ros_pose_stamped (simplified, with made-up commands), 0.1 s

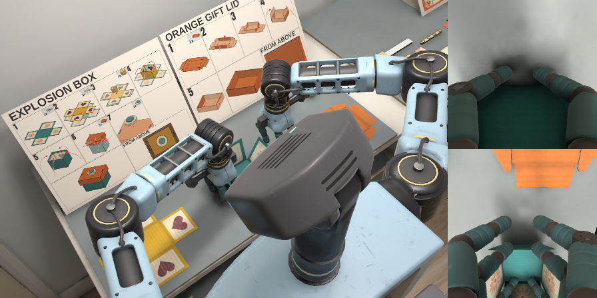R 450 -264 929, 0 -3 -100, -100 -2 0, 23, tips 18 -19 131, 19 19 131, -19 19 131, -19 -19 131. L 448 -85 864, 0 -1 -100, 100 1 0, 22, tips 18 19 131, 19 -19 131, -19 -18 130, -19 18 130. Base. Camera -109 202 1870, 53 -29 -80, -57 -82 -8
right_pose: {position: {x: 0.4504, y: -0.2643, z: 0.9289}, orientation: {x: 0.713, y: -0.701, z: 0.010, w: 0.010}}
right_gripper: {position: 0.0226}
right_thumb: {thumb_x: 0.0181, thumb_y: -0.0193, thumb_z: 0.1310}
right_index: {index_x: 0.0186, index_y: 0.0195, index_z: 0.1305}
right_middle: {middle_x: -0.0186, middle_y: 0.0193, middle_z: 0.1311}
right_ring: {ring_x: -0.0186, ring_y: -0.0191, ring_z: 0.1315}
left_pose: {position: {x: 0.4479, y: -0.0851, z: 0.8643}, orientation: {x: 0.702, y: 0.712, z: -0.004, w: 0.003}}
left_gripper: {position: 0.0224}
left_thumb: {thumb_x: 0.0184, thumb_y: 0.0193, thumb_z: 0.1305}
left_index: {index_x: 0.0186, index_y: -0.0193, index_z: 0.1308}
left_middle: {middle_x: -0.0186, middle_y: -0.0184, middle_z: 0.1304}
left_ring: {ring_x: -0.0186, ring_y: 0.0180, ring_z: 0.1303}
base: {forward: 0.0000, left: 0.0000, turn_left: 0.000}

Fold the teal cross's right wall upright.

right_pose: {position: {x: 0.4504, y: -0.2318, z: 0.9376}, orientation: {x: 0.713, y: -0.701, z: 0.001, w: 0.002}}
right_gripper: {position: 0.0228}
right_thumb: {thumb_x: 0.0181, thumb_y: -0.0193, thumb_z: 0.1311}
right_index: {index_x: 0.0186, index_y: 0.0196, index_z: 0.1305}
right_middle: {middle_x: -0.0186, middle_y: 0.0192, middle_z: 0.1318}
right_ring: {ring_x: -0.0186, ring_y: -0.0202, ring_z: 0.1311}
left_pose: {position: {x: 0.4482, y: -0.0851, z: 0.8595}, orientation: {x: 0.702, y: 0.712, z: -0.002, w: 0.001}}
left_gripper: {position: 0.0225}
left_thumb: {thumb_x: 0.0183, thumb_y: 0.0194, thumb_z: 0.1305}
left_index: {index_x: 0.0186, index_y: -0.0194, index_z: 0.1308}
left_middle: {middle_x: -0.0186, middle_y: -0.0237, middle_z: 0.1324}
left_ring: {ring_x: -0.0186, ring_y: 0.0222, ring_z: 0.1318}
base: {forward: 0.0000, left: -0.0001, turn_left: 0.000}
